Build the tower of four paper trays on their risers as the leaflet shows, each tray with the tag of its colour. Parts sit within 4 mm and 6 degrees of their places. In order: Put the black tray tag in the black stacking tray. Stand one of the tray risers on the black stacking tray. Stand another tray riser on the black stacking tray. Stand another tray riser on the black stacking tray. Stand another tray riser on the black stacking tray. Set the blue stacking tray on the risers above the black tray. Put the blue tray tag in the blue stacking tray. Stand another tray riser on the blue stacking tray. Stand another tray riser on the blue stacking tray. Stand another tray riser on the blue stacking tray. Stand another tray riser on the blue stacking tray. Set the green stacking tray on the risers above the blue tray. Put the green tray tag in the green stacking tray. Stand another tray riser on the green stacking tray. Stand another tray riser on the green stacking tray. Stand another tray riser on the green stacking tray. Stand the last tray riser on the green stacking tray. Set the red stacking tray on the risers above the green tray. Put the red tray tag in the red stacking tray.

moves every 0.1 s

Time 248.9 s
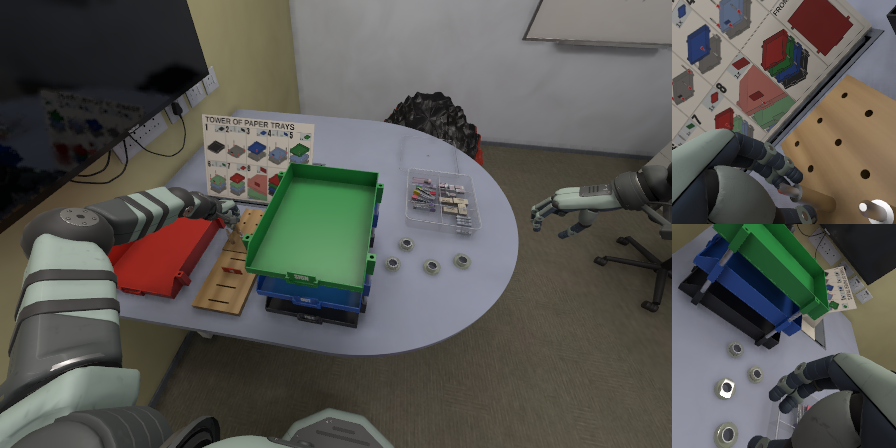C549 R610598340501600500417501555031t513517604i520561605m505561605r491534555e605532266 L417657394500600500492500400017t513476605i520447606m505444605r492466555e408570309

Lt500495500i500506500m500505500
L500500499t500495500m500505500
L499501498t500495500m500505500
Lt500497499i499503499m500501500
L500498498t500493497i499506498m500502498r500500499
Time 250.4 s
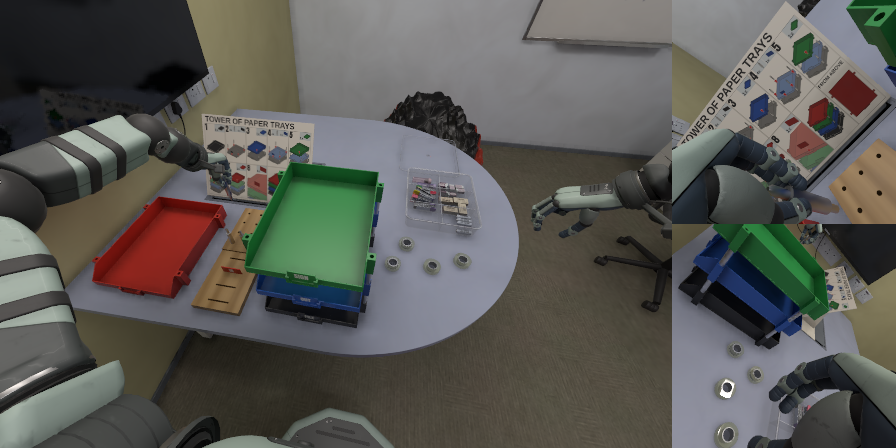C549 R610597340501600500417501555031t513517604i520561605m505561605r491534555e605532266 L425611393500600500488500401006t512470604i520454605m505450605r492466549e407545302

L532454496500506500500r500499498
L537458496500506500500
L542463496500507500500
L546469495500508500500
L550475494500509500500t502492497r500499499
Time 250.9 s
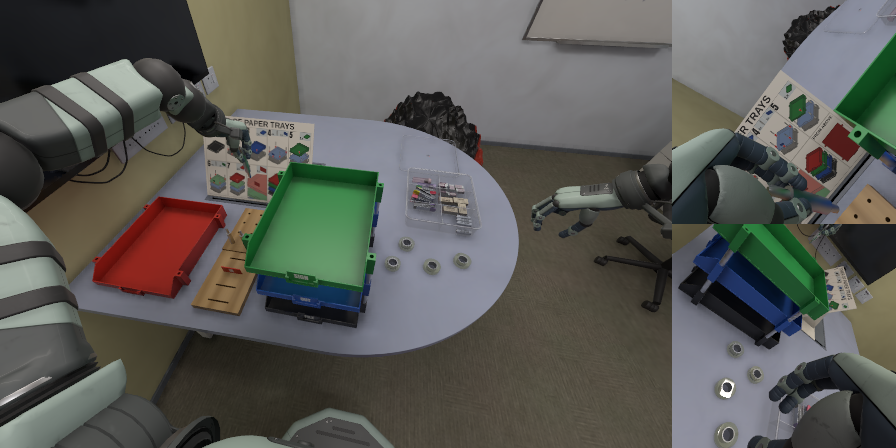C549 R610597340501600500417501555031t513517604i520561605m505561605r491534555e604532266 L443591392500600500478500403006t512470604i520454605m505450605r492465548e417534302

L552480494500509500500
L554486495500509500500
L555491495500509500500e529498511
L555495495500510499500
L554499495500510499500
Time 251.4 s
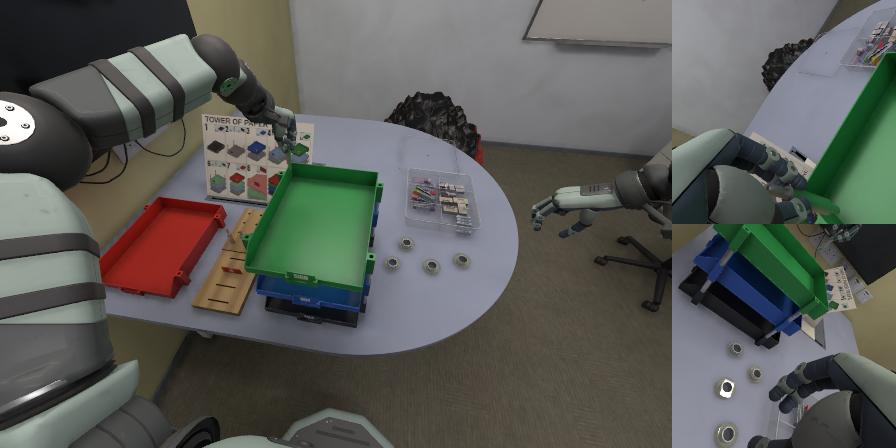C549 R610597340501600500417501555031t513517604i520561605m505561605r491534555e604532266 L474584390500600500460500408006t513470604i520454605m505450605r492464547e430530306

L554502494500509500500
L555504494500509500500
L555505494500509500500
L554506495500509500500
L553506495501509499500
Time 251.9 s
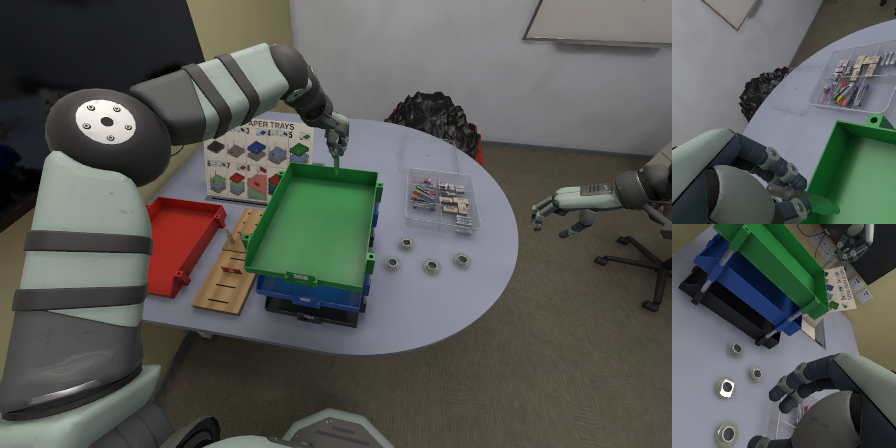C549 R610597340501600500417501555031t513517604i520561605m505561605r491534555e604532266 L504586388500600500445500416006t513470604i520454605m505450605r492464547e449532310

L552506495501509499500
L545505495500508500500
L538504495500507500500
L526502496500505500500
L515501497500503499500
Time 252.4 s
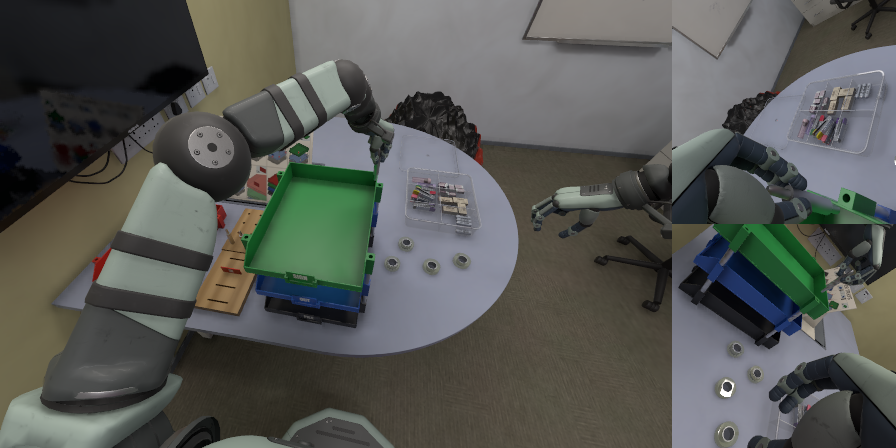C549 R610598340501600500417500555031t513517604i520561605m505561605r491534555e604532266 L527589386500600500434500425006t513470604i520454605m505450605r492464547e467538311

L506500498
hold
L498499498501500500500
Lt502492498m500505497
hold
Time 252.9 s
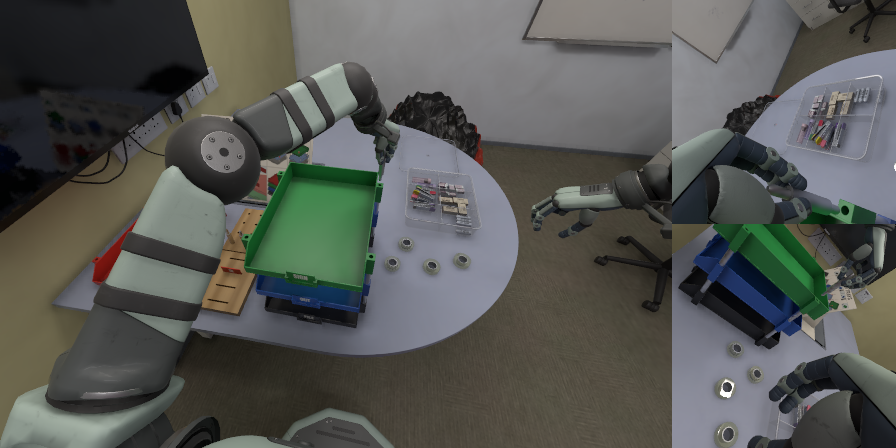C549 R610597340501600500417501555031t513517604i520561605m505561605r491534555e604532266 L529589386501600501433501425005t513470604i520454605m505450605r492464547e469538311

hold
Li499504499m499503499
L497500499
L496500499
hold
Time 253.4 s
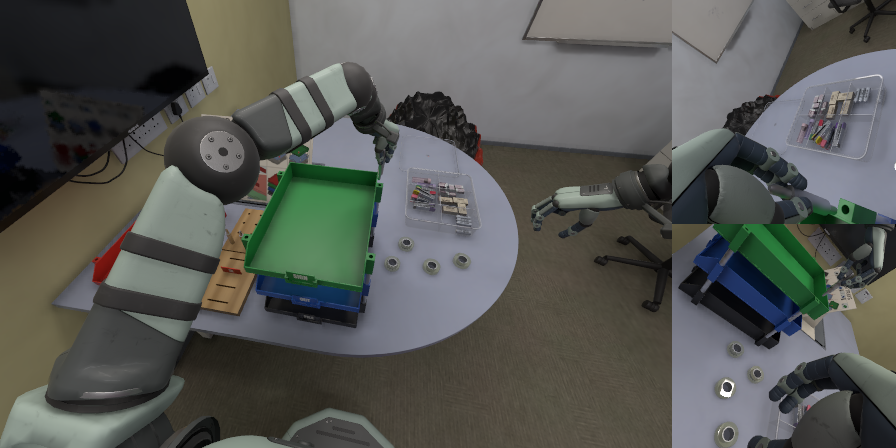C549 R610597340501600500417501555031t513517604i520561605m505561605r491534555e604532266 L528589386500600500433501425005t514470604i520454606m505450604r492464547e468538311

hold
L498499498
hold
L499501498t500493498i498505498
L500505498501500499500
L501508497501500498500
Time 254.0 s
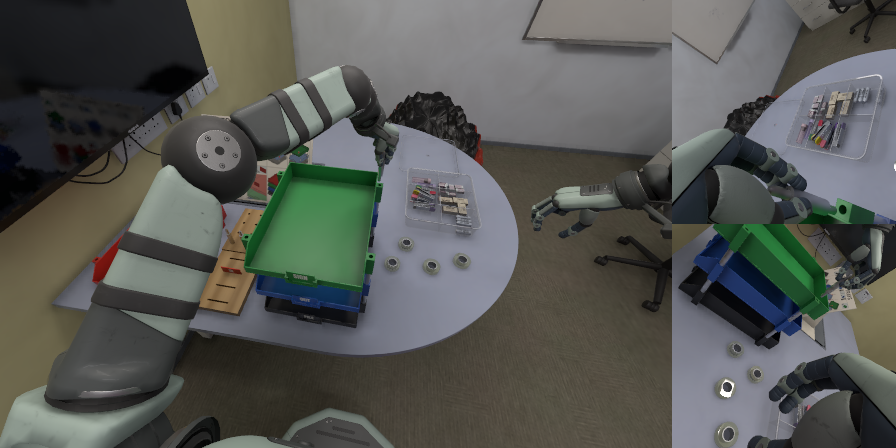C549 R610597340501600500417500555031t513517604i520561605m505561605r491534555e604532266 L529590386501600501433501426006t513471604i520454606m504450604r492464547e467538311

L500507497
L499505498500500499500
L499506498
L499508499
L498512499
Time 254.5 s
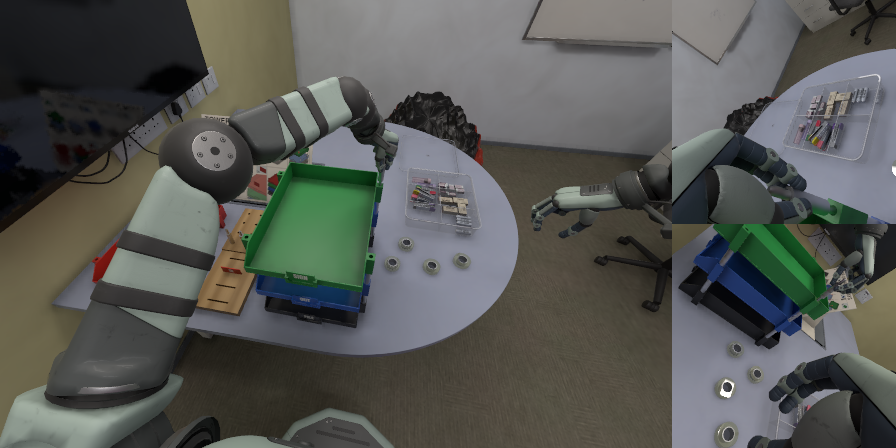C549 R610597340501600500417501555031t513517604i520561605m505561605r491534555e604532266 L529594386502600501433503426006t513471604i520454606m504450604r492464547e466539312

L498513499
L498509498
L498504498
hold
hold
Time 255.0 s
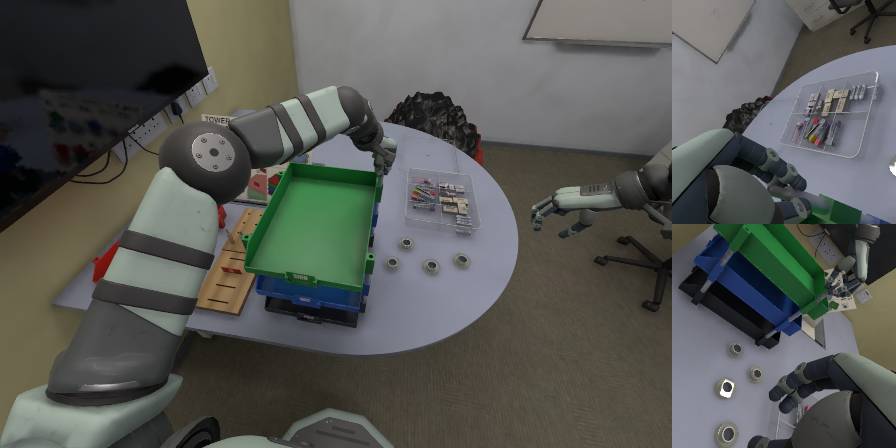C549 R610597340501600500417501555031t513517604i520561605m505561605r491534555e604532266 L529598386503600501433503426006t513471604i520454605m504450604r492464547e465541313

hold
Lt500493498i500504499
L498500499t500497499i500502499m500501499
L498499499t500501500i499500500m500499500
Li499499500
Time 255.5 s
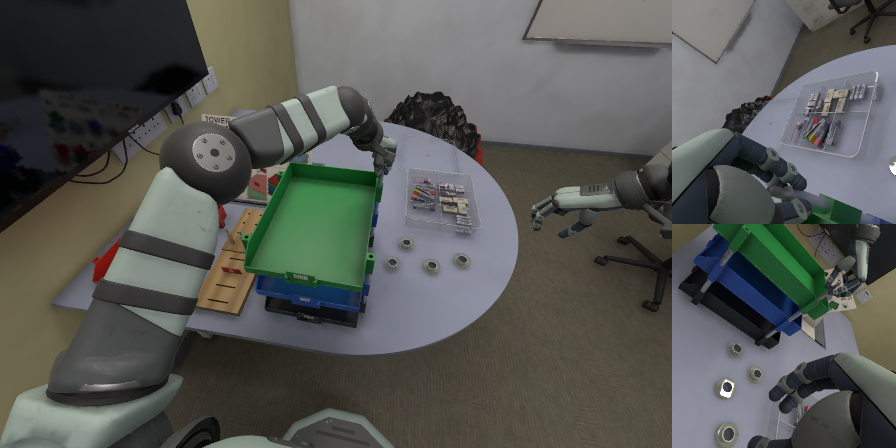C549 R610597340501600500417501555031t513517604i520561605m505561605r491534555e604532266 L529598386502600501433502426007t512472604i520454606m504449604r492464547e465541313

Lt500501500m500499500
Lt500501500i500499500m500499500
Lt500502500i500497500m500498500
L499496498t500506500i500492499m500494500r500501502
L499482498t500509500i500487499m500490500r500501504
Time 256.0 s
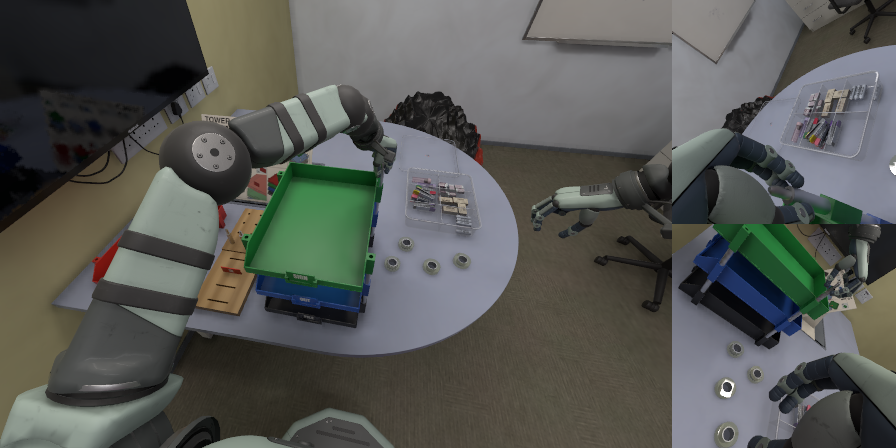C549 R610597340501600500417501555031t513517604i520561605m505561605r491534555e604532265 L529597385502600501433502426016t512476604i519448605m504445604r492465548e465541313

L497467498t500511500i500486500m501488501r500502506
L488457498m501492501r500501505e502488493
L476457497500499500500m501497500r500501505e492485494
L461471496500497500500r500500503e474484496
L449489495500497500500m500501500
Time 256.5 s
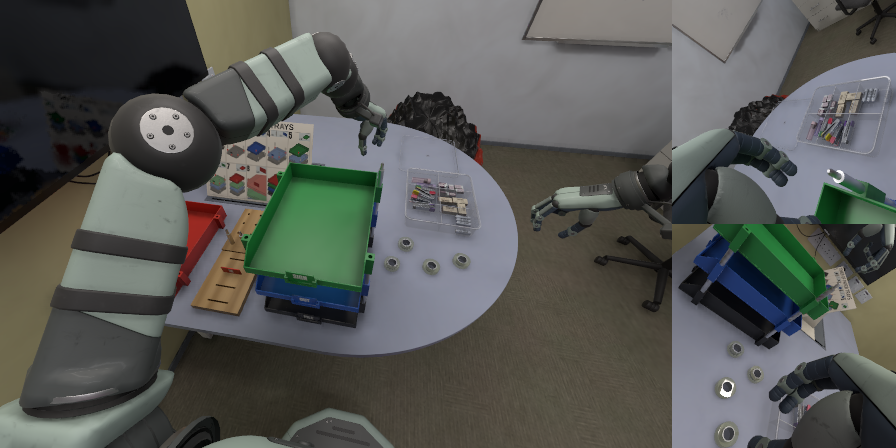C549 R609598340501600500417500555031t513517604i520561605m505561605r491534555e603532266 L517579385502600502435503424036t512485604i519436605m505436605r492466555e459532310

L442500495499497500500
L442503496499496501500
L443505495500496501500
L444506495500497501500
L444506495500497500500
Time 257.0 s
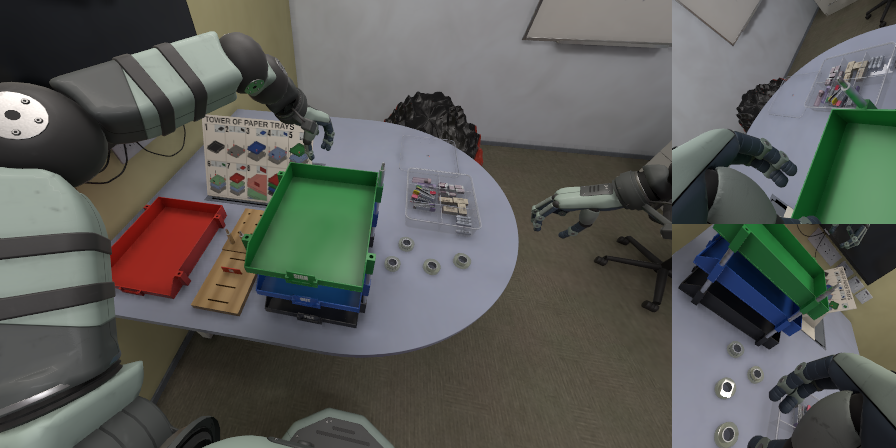C549 R610598340501600500417500555031t513517604i520561605m505561605r491534555e604532266 L488582383501600501440501420036t512485604i519436605m505437605r492466555e434529306

L444507495499496500500
L444511496499496501500
L445515496500497501500e466512492
L448521496500497501500
L450526496499497500500
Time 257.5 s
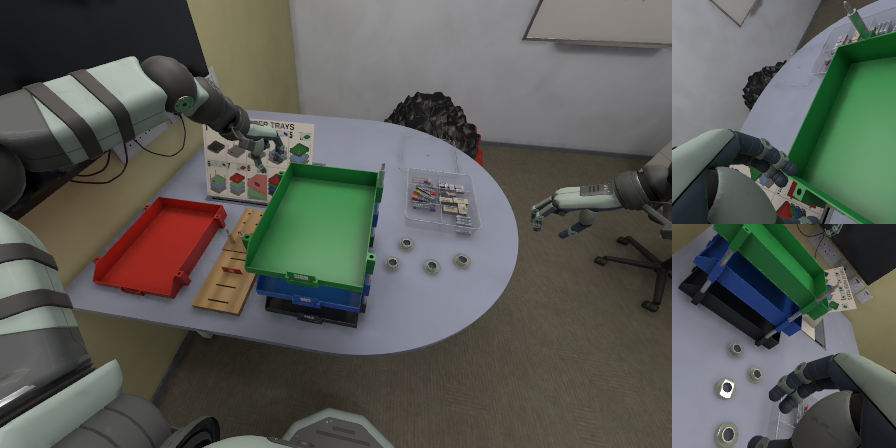C549 R610597340501600500417501555031t513517604i520561605m505561605r491534555e604532266 L460590381500600500445500416036t512485604i519436605m505437605r492466555e414533300

L455532496500497500500
L460538496500497501500
L466543497
L472547498500498500500
L478551498500498500500
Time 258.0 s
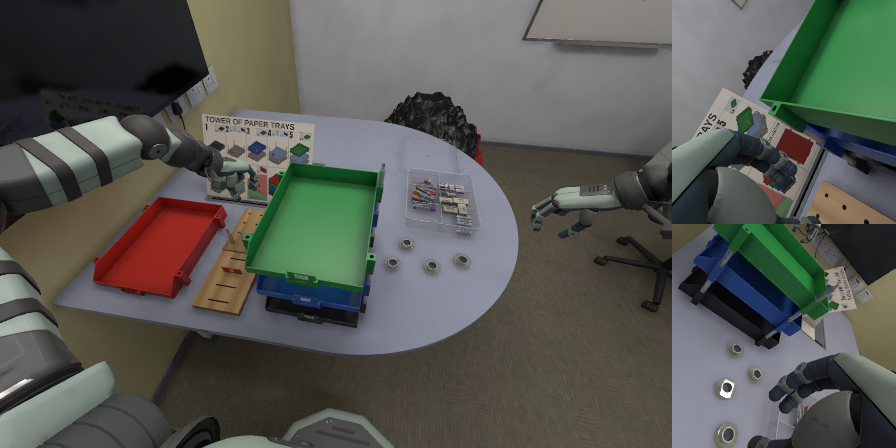C549 R610597340501600500417501555031t513517604i520561605m505561605r491534555e604532266 L442610380500600500448500414036t512485604i519436605m505437605r492466555e402544297

L484553498
L490554498e496528509
L494553498500499500500
L497547499
L499538499
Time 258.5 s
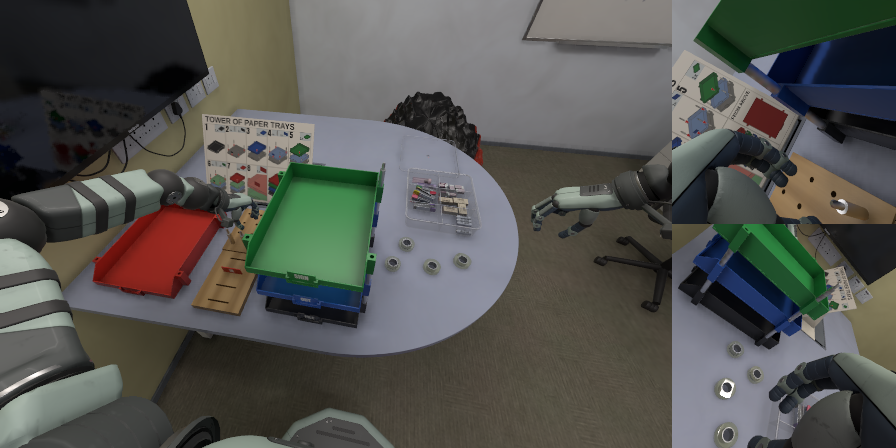C549 R610597340501600500417501555031t513517604i520561605m505561605r491534555e605532266 L437640379500600499450499414036t512485604i519436605m505437605r492466555e400557300

L500527499
L500517499
L500508499
hold
hold
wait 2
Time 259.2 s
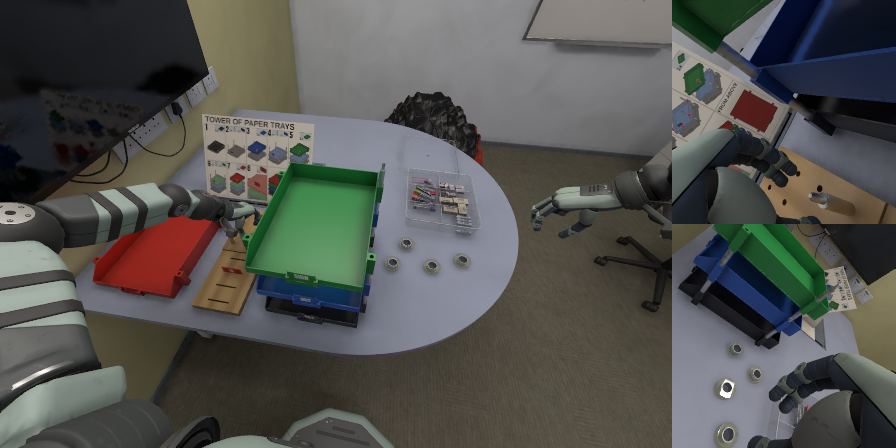C549 R610597340501600500417501555031t513517604i520561605m505561605r491534555e604532266 L437646379500600499450500414036t512485604i519436605m505437605r492466555e401561302

L501499499
L502498499
hold
hold
hold
L500509499t500497500i501503500m500503500
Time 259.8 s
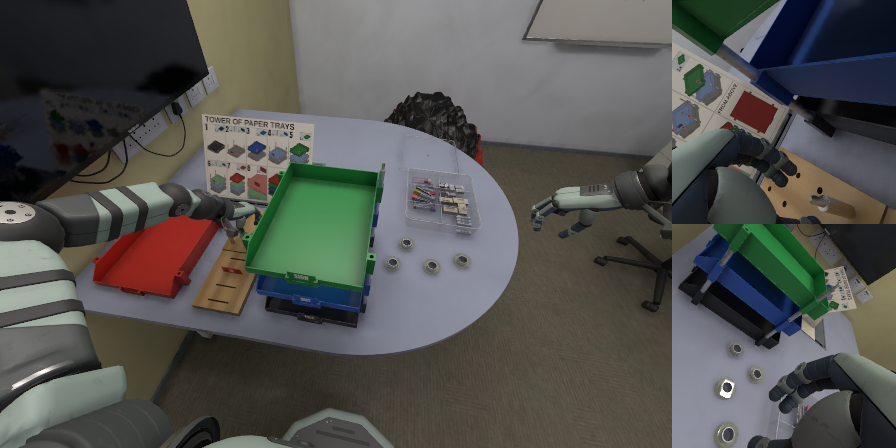C549 R610597340501600500417501555031t513517604i520561605m505561605r491534555e604532266 L437646379500600499450500414036t512485604i519436605m505437605r492466555e401560302

L500518499501500500500t500495500i501505500m500505500
L500521499i500505500m500505500
L500517500t500496500i500506500m500505500
L500514499t500496500i500506500m500505500
L500511499t500496500i500506500m500505500
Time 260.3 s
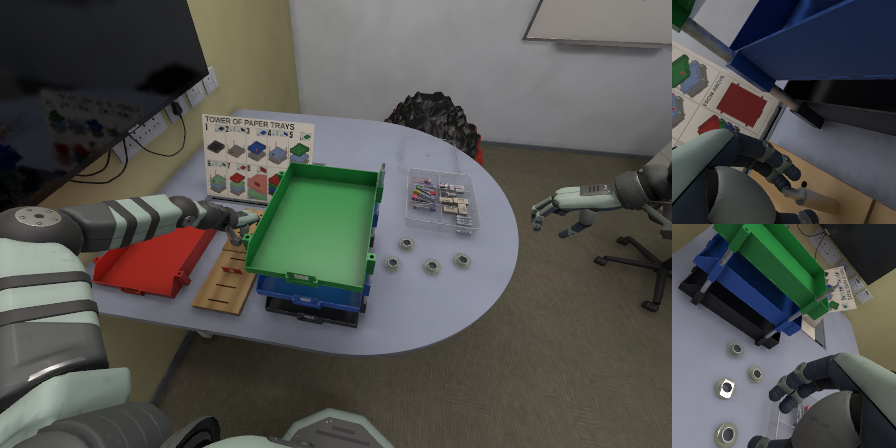C549 R610597340501600500417501555031t513517604i520561605m505561605r491534555e604532266 L438655379500600500450500414023t512480604i520444606m505444605r492466555e403565305

L500507498t500496500i500506500m500505500
L500502499t500496500i500506500m500505500
L500501499t500496500i500505500m500505500
Lt500496500i500504500m500505500
L500501499t500496500
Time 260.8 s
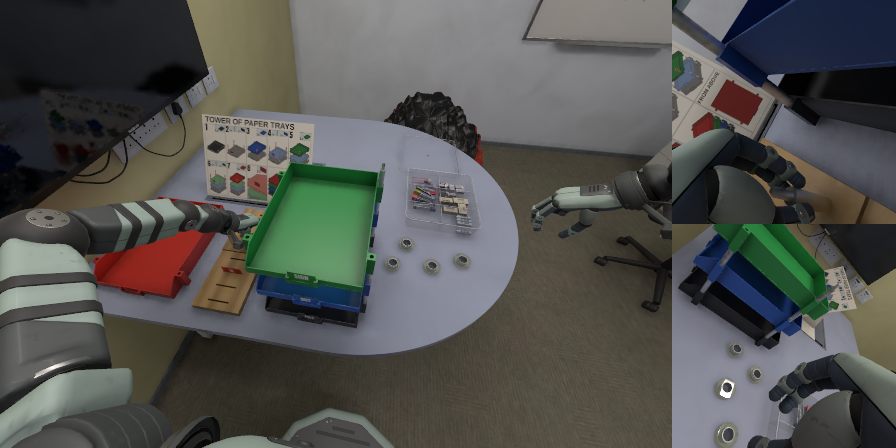C549 R610597340501600500417501555031t513517604i520561605m505561605r491534555e604532266 L438658379500600500450500414011t512475604i520451606m505450605r492466555e403566305

L499498499
L499484499t501495499i499504499m500502499
L500467498t501490496i499506497m500505497r500500498
L501452498t501486495i498508497m499507496e493478490
L501445498r500500497e493477488
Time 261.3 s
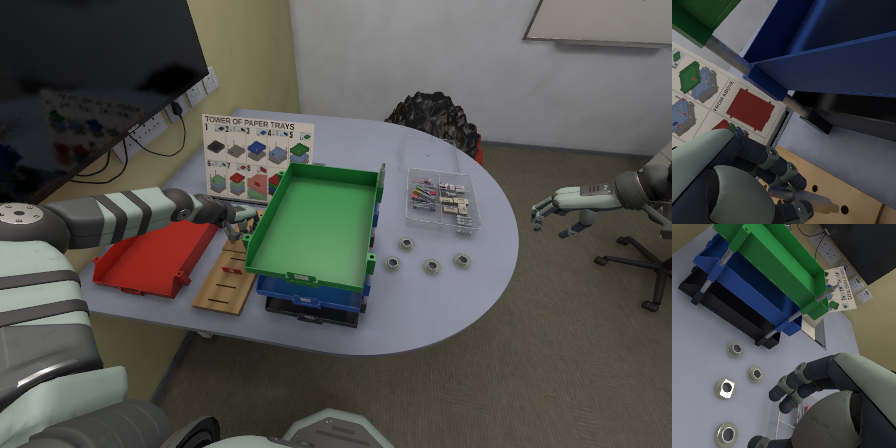C549 R610597340501600500417501555031t513517604i520561605m505561605r491534555e604532266 L438646379500600500450500414006t513472604i520454605m505453605r492466554e401560302

L501443498t501487496m499507497e495477489
L501443498r500500498
L504444496r500500498
L508445494
L513445491r500500498
